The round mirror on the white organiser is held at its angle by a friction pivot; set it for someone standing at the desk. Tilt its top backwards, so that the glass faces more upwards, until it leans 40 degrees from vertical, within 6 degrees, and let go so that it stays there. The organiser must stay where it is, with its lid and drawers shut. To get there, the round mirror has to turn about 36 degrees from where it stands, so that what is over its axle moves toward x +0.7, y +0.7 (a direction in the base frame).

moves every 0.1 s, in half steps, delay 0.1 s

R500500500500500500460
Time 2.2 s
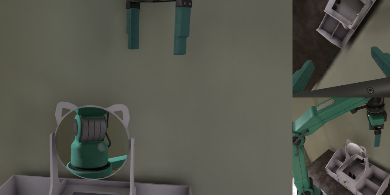C514 R505510382500600500435500576110

R488504498502492498460
R468512498505478497460
R442522494509460493460
R422532493511446491460
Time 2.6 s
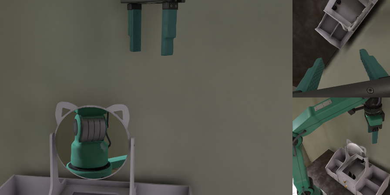C514 R502511382501600501429500571059

R410538491512436490460
R406544491514432488471
R408546491514434488500
R416548492512440490500
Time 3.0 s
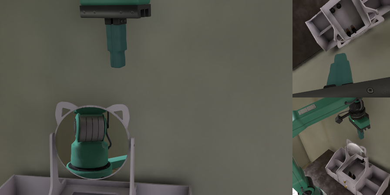C514 R487518380505599510408501540000

R430544494509448491500
R446538496507460493500
R464526499505472495500
R480514499
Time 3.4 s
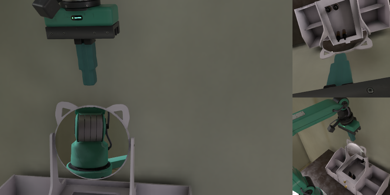C514 R476525379506598518401504512000

hold
hold
hold
R499504504
R506526517
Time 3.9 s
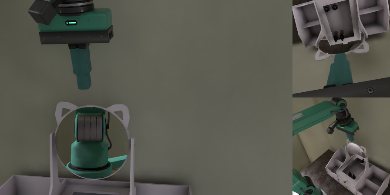C514 R474526379506598519400505507000

R514550532
R514556530
R509546519
R505534511
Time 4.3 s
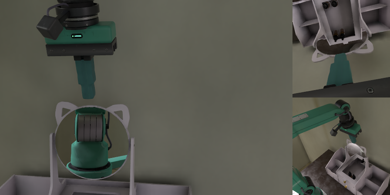C514 R476533383506598518400505507000

R503526506
R501516510
R502518514
R503518521
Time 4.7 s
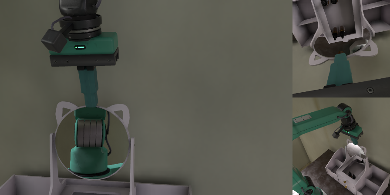C514 R476536385507598519400505507000

R503518525
R502520527
R502522529
R502522527498500502500
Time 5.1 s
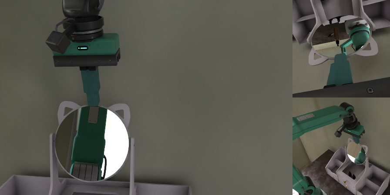C514 R477537389507598520400505507000

R502524527
R501522522
R502520516
R501514508
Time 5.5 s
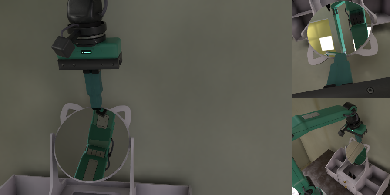C514 R477539394506598520400505507000

R500506502
R499490496
R499476492
R499474494
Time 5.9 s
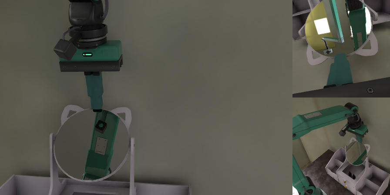C514 R477540395506598519400505507000

hold
R500494498
hold
hold
